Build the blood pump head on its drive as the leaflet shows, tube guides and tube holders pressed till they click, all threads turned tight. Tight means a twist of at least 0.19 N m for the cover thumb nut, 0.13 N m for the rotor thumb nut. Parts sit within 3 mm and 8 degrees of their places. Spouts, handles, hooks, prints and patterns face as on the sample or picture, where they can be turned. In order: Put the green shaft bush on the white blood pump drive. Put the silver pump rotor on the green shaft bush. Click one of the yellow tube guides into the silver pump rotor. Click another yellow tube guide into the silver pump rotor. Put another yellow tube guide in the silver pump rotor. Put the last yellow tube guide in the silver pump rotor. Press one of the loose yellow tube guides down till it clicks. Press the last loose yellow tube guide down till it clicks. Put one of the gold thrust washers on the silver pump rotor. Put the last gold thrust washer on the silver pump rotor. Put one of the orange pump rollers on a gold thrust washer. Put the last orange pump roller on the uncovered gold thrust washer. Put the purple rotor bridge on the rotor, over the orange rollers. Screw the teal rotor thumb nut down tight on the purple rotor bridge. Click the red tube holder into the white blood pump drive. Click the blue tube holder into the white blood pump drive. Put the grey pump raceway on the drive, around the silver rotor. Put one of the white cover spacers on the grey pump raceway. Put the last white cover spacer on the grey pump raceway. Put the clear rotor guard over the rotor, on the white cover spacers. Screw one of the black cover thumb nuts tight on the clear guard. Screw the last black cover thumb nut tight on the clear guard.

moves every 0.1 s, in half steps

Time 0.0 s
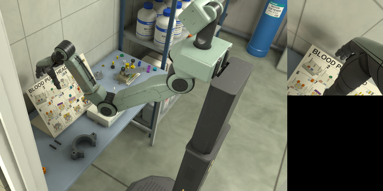C543 R402735520500600500417500556115t519487648i527625649m505626650r484626645e480746496

hold
R500496500
R500484500e500484500
R500470500e502470499
R500458500e500460500
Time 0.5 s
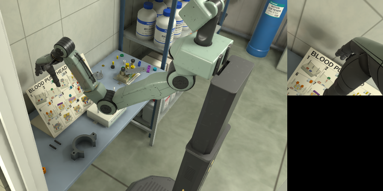C543 R402730520500600500417500556115t519487648i527625649m505626650r484626645e480742496

R503450500e496454501
R500452500e496454501
R500460500e500460500
R500462500e500462500
R500462500e500462500
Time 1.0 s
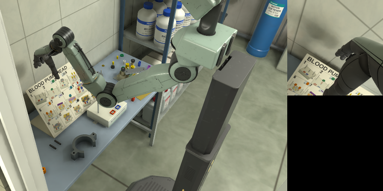C543 R402717520500600500417500556115t519487648i527625649m505626650r484626645e480730497

R500460500e500460500
R500460500e500460500
R500462500e500462500
R500464500e500464500
R500466500e503466500
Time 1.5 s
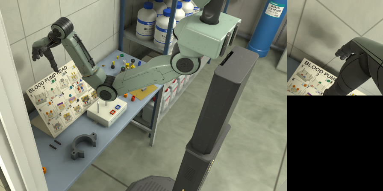C543 R402706520500600500417500556115t519487648i527625649m505626650r484626645e480719497

R500476500e507472500
Re506486498
hold
R500500500
hold
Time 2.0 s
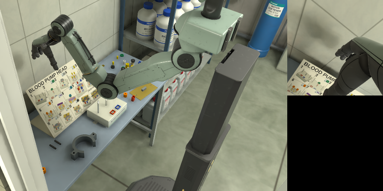C543 R402704520500600500417500556115t519487648i527625649m505626650r484626645e481716496

hold
R503508518500502500500
R507520537500504500500
R516526560500504500500
R528522579500504500500
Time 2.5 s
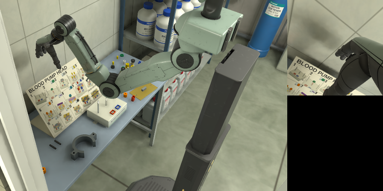C543 R405709530500600500419500558115t519487648i527625649m505626650r484626645e483718500

R537502589500510500500
R537480592501516502500
R527468589501520502500
R517472581500520500500
R505486561500514500500
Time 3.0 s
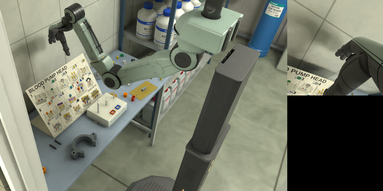C543 R412704554499600500429500570115t519487648i527625649m505626650r484626645e485715513

R497500537502506499500
R496504515
hold
hold
hold
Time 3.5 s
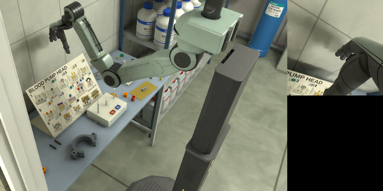C543 R412704557500600500430500571115t519487648i527625649m505626650r484626645e485714515

hold
B500500496
B500500486
B500500472
R502500503 B500500459
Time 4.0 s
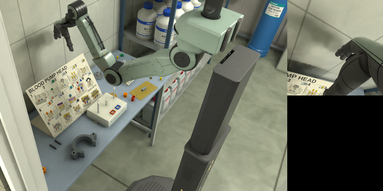C543 R417704566500600501434499575115t519487648i527625649m505626650r484626645e487714519

R504500505 B500500451
R504500505 B500500448
B500500451
B500500458
B500500469
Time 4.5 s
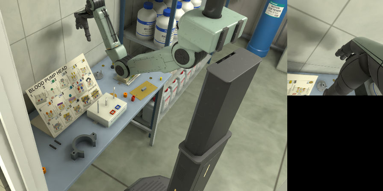C543 R438704594500600500449500586115t519487648i527625649m505626650r484626645e498714534

R497498497 B500500484
R495498496
hold
hold
hold
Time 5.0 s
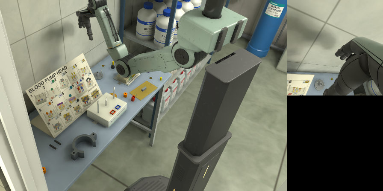C543 R439704595500600500450500587115t519487648i527625649m505626650r484626645e500714536

hold
R502500501
hold
hold
R513516503
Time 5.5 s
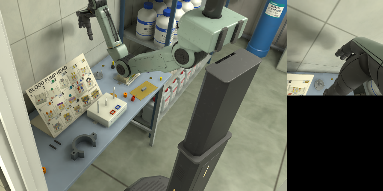C543 R440705596500600501450499587115t519487648i527625649m505626650r484626645e500714536

R526536509500502500500
R541558516500506500500
R553572517500508500500
R557578518500510500500
R559580520500512500500
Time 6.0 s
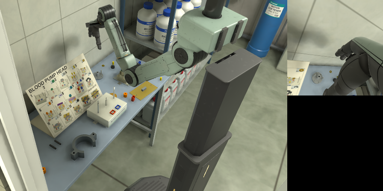C543 R453723600500600500456500590115t519487648i527625649m505626650r484626645e511725533

R559582520500512500500
R559582520500510500500
R560582521500510500500
R559582520501510498500
R557582518501512498500
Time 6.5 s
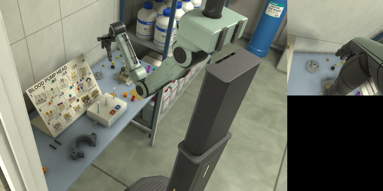C543 R468744605500600501465499594115t519487648i527625649m505626650r484626645e527738525

R559582520502512501500
R559582520502510501500
R559580520500510500500
R557578518501510498500
R553574517501510498500
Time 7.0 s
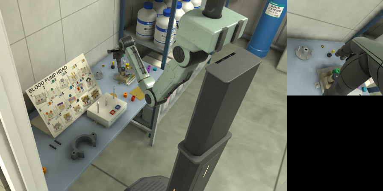C543 R486769611500600501475499597115t519487648i527625649m505626650r484626645e539745517

R543560514
R531542510502502501500
R516522505502502501500
hold
hold
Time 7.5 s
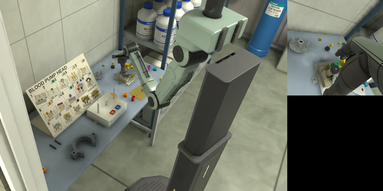C543 R492777613499600501478499597115t519487648i527625649m505626650r484626645e544747513

hold
hold
hold
Ri499500500m500492500r500498500
Ri496500500m500469494r500477500
R500500500i494500499m501441472r501439484
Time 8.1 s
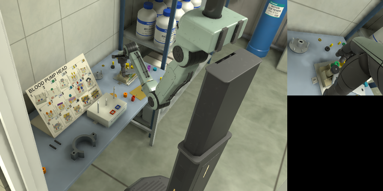C543 R491776613500600501478499597108t519487648i525625649m505603646r484610646e544747513

Ri494500499m502440447r502428449
Rm502464454r502453438
Rr502485455
Rm501497492r501498486
Rm501499493r501500495
